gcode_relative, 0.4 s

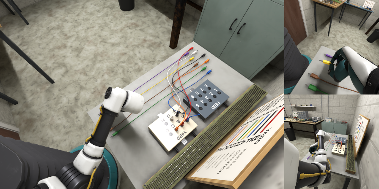R 426 -192 46, -36 13 -92, 43 90 -4, 0, tips 17 38 106, 19 54 108, 6 45 63, -10 43 56, -22 42 51. Base. Camera 292 -471 694, 40 25 -88, 45 -89 -5

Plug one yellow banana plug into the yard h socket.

G91 G1 X18.8 Y-56.0 Z25.7 A-15.1 B-16.0 C-8.6 S0.0
M100 (thumb) 0.9 4.2 -2.1
M100 (index) 1.3 -4.8 -2.1
